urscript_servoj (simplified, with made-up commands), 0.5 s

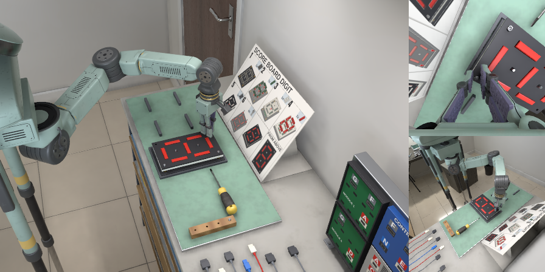R joints -50 100 82 93 80 97 16, 762 29 67, 1 0 -100, -86 -51 -1, 15. Torso joints 618. Base. Camera 333 -1082 1115, 26 69 -67, 94 -34 0
servoj([-0.8775, 1.7425, 1.4384, 1.6179, 1.3975, 1.6904, 0.2752])
rq_move(224)
set_torso([0.618])
set_base([0.000, 0.000, 0.0000])

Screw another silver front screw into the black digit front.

servoj([-0.8782, 1.7670, 1.4662, 1.5982, 1.3708, 1.6680, -0.4667])
